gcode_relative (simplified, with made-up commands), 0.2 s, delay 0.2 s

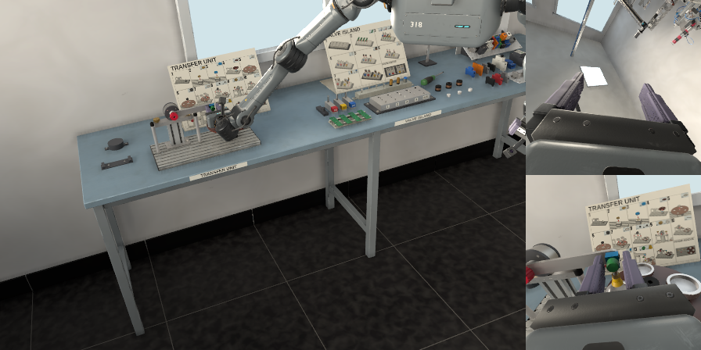R 99 -858 992, -70 -71 0, -71 70 0, 32. L 423 290 1199, 96 -6 28, 18 90 -40, 94. Base. Camera 1677 192 1871, -74 -40 -55, -42 90 -9

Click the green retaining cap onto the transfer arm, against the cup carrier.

T1 G91 G1 X17.2 Y17.7 Z1.1 A0.0 B0.0 C0.0 S59.9
